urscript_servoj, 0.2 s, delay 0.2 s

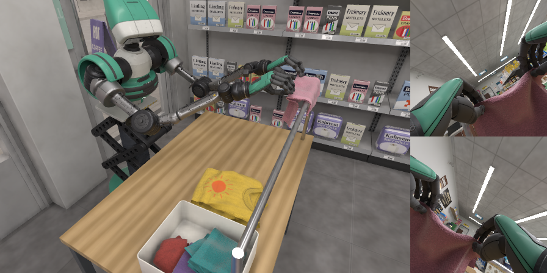R joints 72 10 -38 70 -28 -22 62, 812 -34 331, 90 21 -38, 37 8 93, 4, tips 16 39 123, 21 57 125, 4 57 125, -13 53 121, -27 55 109. L joints 64 4 -10 74 19 -23 -5, 813 126 332, 88 -20 -43, -42 10 -90, 3, tips 16 -39 124, 21 -58 126, 4 -57 125, -12 -51 122, -27 -53 109. Torso joints 171. Base. Camera 929 -877 666, -40 74 -55, 88 47 -2
servoj([1.2594, 0.1765, -0.6702, 1.2181, -0.4846, -0.3855, 1.0827]) # right
rq_move(246) # right
set_thumb([0.016, 0.039, 0.123]) # right
set_index([0.021, 0.057, 0.125]) # right
set_middle([0.004, 0.057, 0.125]) # right
set_ring([-0.013, 0.053, 0.121]) # right
set_little([-0.027, 0.055, 0.109]) # right
servoj([1.1138, 0.0739, -0.1810, 1.2995, 0.3323, -0.4002, -0.0884]) # left
rq_move(246) # left
set_thumb([0.016, -0.039, 0.124]) # left
set_index([0.021, -0.058, 0.126]) # left
set_middle([0.004, -0.057, 0.125]) # left
set_ring([-0.012, -0.051, 0.122]) # left
set_little([-0.027, -0.053, 0.109]) # left
set_torso([0.171])
set_base([0.000, 0.000, 0.0000])

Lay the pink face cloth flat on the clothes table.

servoj([1.2434, 0.2819, -0.7387, 1.4186, -0.3151, -0.5423, 1.0074]) # right
rq_move(254) # right
set_thumb([0.017, 0.047, 0.120]) # right
set_index([0.020, 0.052, 0.124]) # right
set_middle([0.004, 0.055, 0.124]) # right
servoj([1.0447, 0.1431, -0.2374, 1.4922, 0.2258, -0.5173, 0.0962]) # left
rq_move(254) # left
set_thumb([0.016, -0.048, 0.121]) # left
set_index([0.020, -0.051, 0.123]) # left
set_middle([0.005, -0.054, 0.124]) # left
set_ring([-0.012, -0.052, 0.121]) # left
set_base([0.000, 0.000, 0.0002])
